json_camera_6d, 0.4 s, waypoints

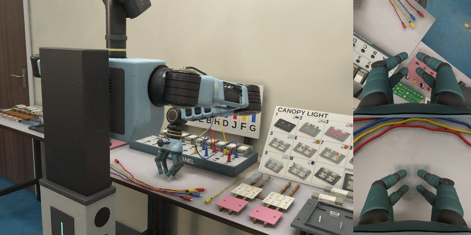R -35 212 1259, -18 98 2, -81 -16 56, 20, tips 19 -18 131, 19 18 131, -19 17 131, -19 -16 130. L -293 -61 1473, -3 100 0, -100 -3 0, 16, tips 19 16 131, 19 -16 131, -19 -16 131, -19 16 131. Base. Camera 504, 3 -98 -22
{"right": {"position": [-0.035, 0.212, 1.259], "rotation": [-0.557, -0.087, -0.826, -0.811, -0.158, 0.563], "gripper": 0.020, "thumb": [0.019, -0.018, 0.131], "index": [0.019, 0.018, 0.131], "middle": [-0.019, 0.017, 0.131], "ring": [-0.019, -0.016, 0.130]}, "left": {"position": [-0.293, -0.061, 1.473], "rotation": [0.000, 0.005, -1.000, -0.999, -0.033, -0.001], "gripper": 0.016, "thumb": [0.019, 0.016, 0.131], "index": [0.019, -0.016, 0.131], "middle": [-0.019, -0.016, 0.131], "ring": [-0.019, 0.016, 0.131]}, "base": [0.000, 0.000, 0.000]}

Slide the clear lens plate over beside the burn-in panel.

{"right": {"position": [-0.008, 0.209, 1.298], "rotation": [-0.558, -0.089, -0.825, -0.810, -0.157, 0.565], "gripper": 0.020, "thumb": [0.019, -0.018, 0.131], "index": [0.019, 0.018, 0.131], "middle": [-0.019, 0.021, 0.132], "ring": [-0.019, -0.022, 0.133]}, "left": {"position": [-0.292, -0.061, 1.474], "rotation": [0.001, 0.004, -1.000, -0.999, -0.034, -0.001], "gripper": 0.016, "thumb": [0.019, 0.016, 0.131], "index": [0.019, -0.016, 0.131], "middle": [-0.019, -0.017, 0.131], "ring": [-0.019, 0.016, 0.131]}, "base": [0.000, 0.000, 0.000]}
